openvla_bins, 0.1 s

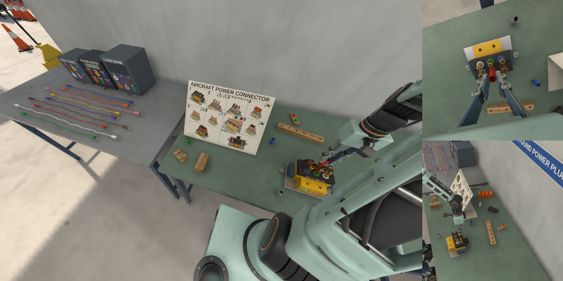R 460 73 553, -1 58 81, -94 -27 19, 19. Base. Camera 656, 0 -59 -81

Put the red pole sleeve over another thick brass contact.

128 131 132 128 128 128 25 128 128 128
